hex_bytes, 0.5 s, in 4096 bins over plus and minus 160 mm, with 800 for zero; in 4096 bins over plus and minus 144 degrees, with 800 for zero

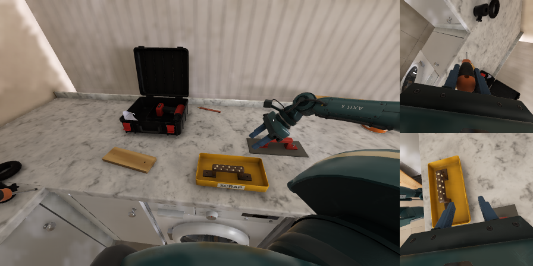R 216 391 427, -59 80 6, 11 0 99, 54. L -423 274 132, -30 77 57, -27 -64 72, 32. Base. Head -28 39. Camera 521, 0 64 77, 100 0 0

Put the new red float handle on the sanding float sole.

451B86554800800800818800800800800800800FFF800800800800800
